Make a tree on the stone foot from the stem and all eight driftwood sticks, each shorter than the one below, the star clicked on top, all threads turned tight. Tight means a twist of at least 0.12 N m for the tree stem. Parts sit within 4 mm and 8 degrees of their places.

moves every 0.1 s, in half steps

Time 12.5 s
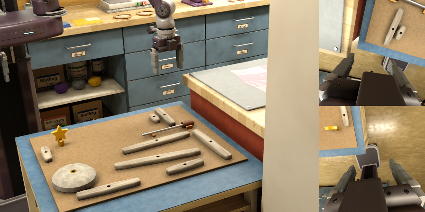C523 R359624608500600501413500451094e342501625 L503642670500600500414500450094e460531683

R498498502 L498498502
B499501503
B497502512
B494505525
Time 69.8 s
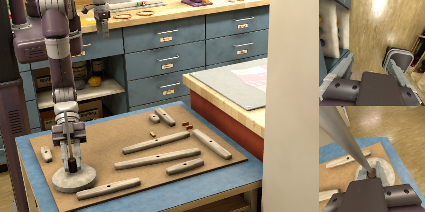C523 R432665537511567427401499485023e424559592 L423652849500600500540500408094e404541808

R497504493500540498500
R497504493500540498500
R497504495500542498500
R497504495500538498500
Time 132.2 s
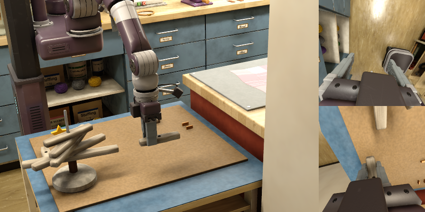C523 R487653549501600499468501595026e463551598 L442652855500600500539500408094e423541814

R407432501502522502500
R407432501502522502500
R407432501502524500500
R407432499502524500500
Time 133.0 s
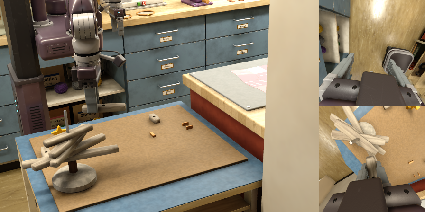C523 R448624550501600499504501600026e441526604 L442651855500600500539500408094e423541814

R401450500502526500500
R399466500502528500500
R413484500500524502500
R435498501500518502500
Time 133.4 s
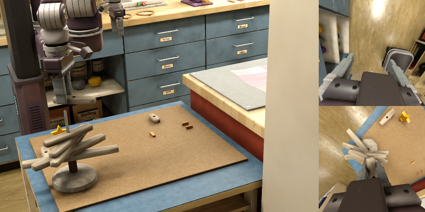C523 R429618550501600499521500598026e431521607 L442651855500600500539500408094e423541814

R464504501
hold
hold
R500498500
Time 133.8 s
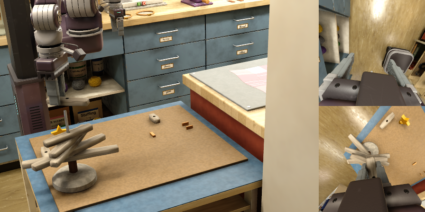C523 R426619550500600500523500597026e428522607 L442651855500600500539500408094e423541814

R498498498
R494498483
R492500471
R492502469
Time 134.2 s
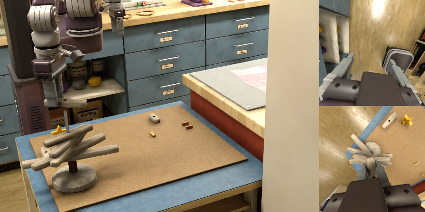C523 R425619546500600500523500597026e428523604 L442652855500600500539500408094e423541814

R495504477
R497506490
R498510498
R500512500
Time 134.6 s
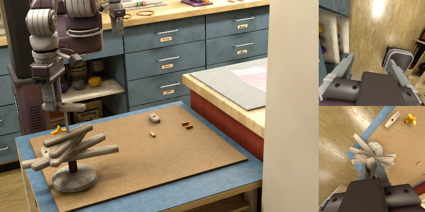C523 R425620544500600500523500597026e428526602 L442651855500600500539500408094e423541814

R500518500
R500528500
R500538500
R500550500
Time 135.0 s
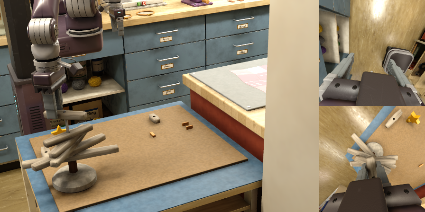C523 R425626544500600500523500597026e427529600 L442652855500600500539500408094e423541814

R500556500
R500552500
R500538500
R500520500
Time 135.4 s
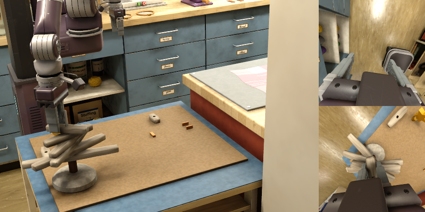C523 R425637544500600500523500597026e427535597 L442651855500600500539500408094e423541814

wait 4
R500500500
R502500500
hold
hold
hold
R500500500500500500518
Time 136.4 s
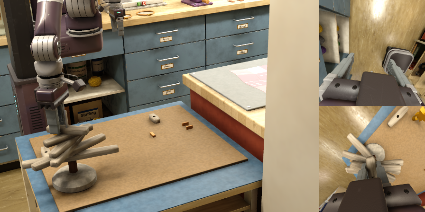C523 R425637544500600500523500597026e427536597 L442652855500600500539500408094e423541814

hold
hold
hold
R500484502
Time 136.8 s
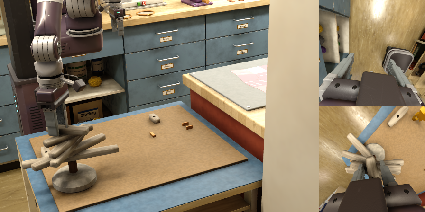C523 R425638544500600500523500597044e427536597 L442651855500600500539500408094e423541814

R500460502
R500432500
R500410500
R500408502
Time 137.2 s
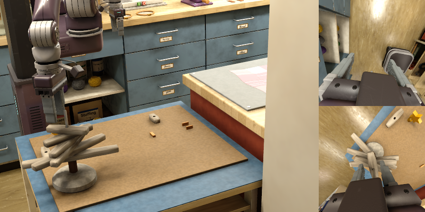C523 R425628544500600499523501597044e428528601 L442651855500600500539500408094e423541814

R500424502
R500452502
R500478500
hold
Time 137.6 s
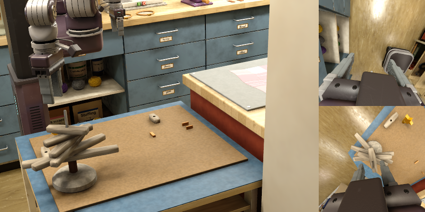C523 R425614544500600499523501597044e428523604 L442652855500600500539500408094e423541814

hold
hold
B496500500
B484500500
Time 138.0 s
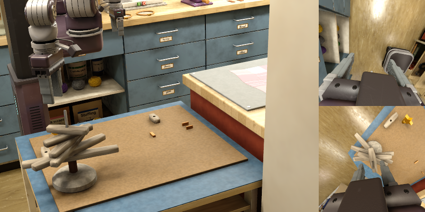C523 R425614544500600500523500597044e427523604 L442651855500600500539500408094e423541814

B467501500
B455501499
B450501499
B455500499
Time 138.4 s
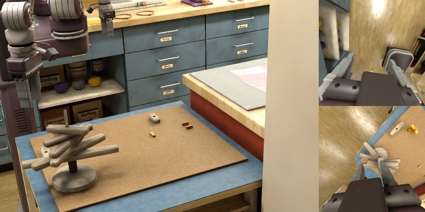C523 R412614539500600500523500597044e412523598 L429651850500600500539500408094e407541808

B468500500
B486500500
hold
hold
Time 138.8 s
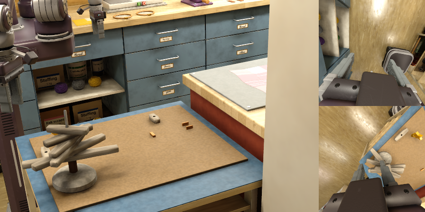C523 R401614534500600500523500597044e405523595 L419651845500600500539500408094e400541805

hold
hold
hold
hold
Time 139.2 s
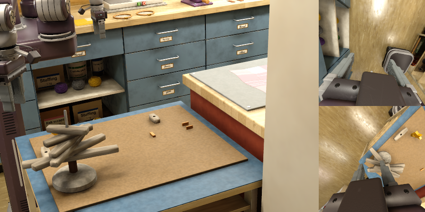C523 R402614534500600500523500597044e405523595 L419651846500600500539500408094e400541805

hold
hold
R501518522500510500500
R498540544500522500500
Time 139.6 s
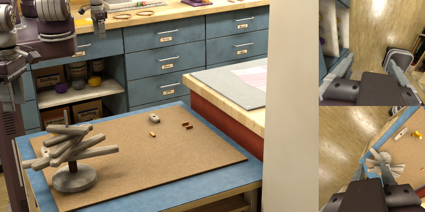C523 R402616536500600500526500597044e404523595 L419651846500600500539500408094e400541805

R497558564500532500500
R497568576500538500500
R498576583500542500500
R500576583500544500500
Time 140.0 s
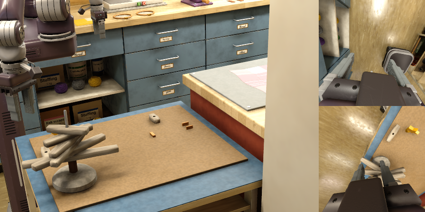C523 R401630551500600500550500587044e404522599 L419652846500600500539500408094e400541805

R498576583500544500500
R498576583500542498500
R498576583500542498500
R498576583500542500500
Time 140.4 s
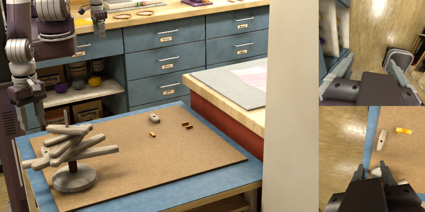C523 R401646568500600500574500567044e403526600 L419652846500600500539500408094e400541805

R498576583500544500500
R499572579500542500500
R499560566500534500500
R499544548500526500500e497534506 Le500500502
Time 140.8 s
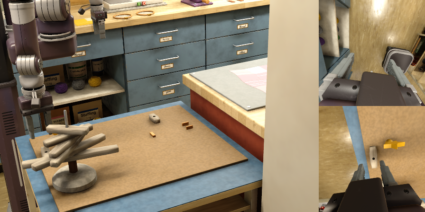C523 R401661584500600500591500543044e402535598 L419652846500600500539500408094e400541805

R500522526500514500500
R501506510
hold
R500500498500500500500
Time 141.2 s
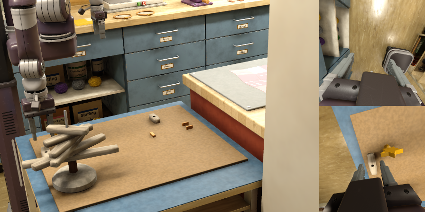C523 R401664588500600500593500537044e402537599 L419652846500600500539500408094e400541805

R500504498
R498526498500498500500
R497552495500496500500
R498562498
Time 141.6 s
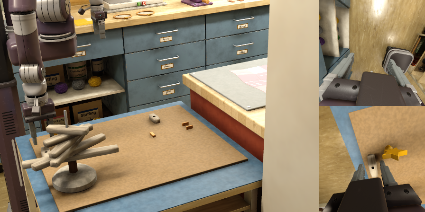C523 R401669587500600500593500538044e402543597 L419652846500600500539500408094e400541805

R500554498
R500534500
R500516500
R500504500
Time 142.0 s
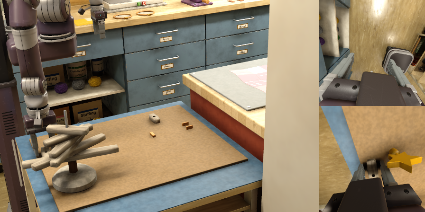C523 R400677587500600500593500538044e401551594 L419651846500600500539500408094e400541805

hold
hold
R500500500500500500460
R500500500500500500460
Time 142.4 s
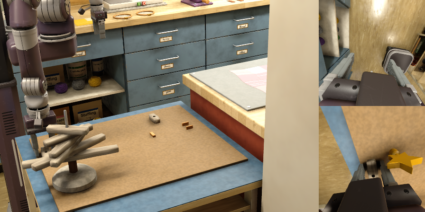C523 R401677587500600500592500538036e401551594 L419652846500600500539500408094e400541805

R500498500500500500464
hold
hold
hold
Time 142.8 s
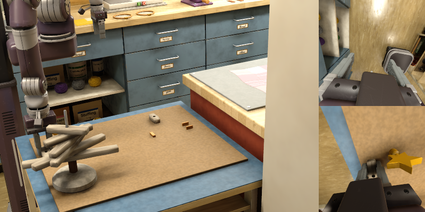C523 R401677587500600500592500538027e401551594 L419652846500600500539500408094e400541805

R500470498500498500500
R503438494500494500500e503440508 Le500500498
R511418479500478500500
R521416465500462500500
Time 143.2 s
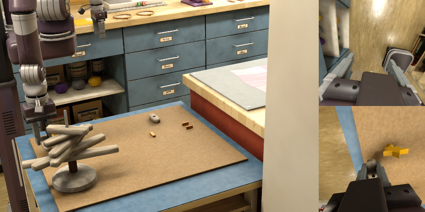C523 R401667585500600499590500544027e402541596 L419651846500600500539500408094e400541805

R529424454500452500500
R531434452502448500500
R533438450502446500500
R534436444500444500500
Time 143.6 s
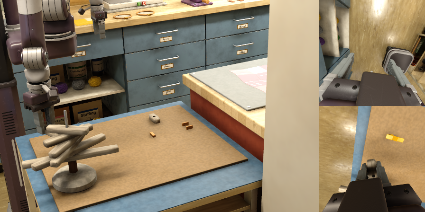C523 R409651574500600499565500576027e408530599 L419652846500600500539500408094e400541805

R535432440500442500500
R537430439500442500500
R537430441500442500500
R537428441500440500500
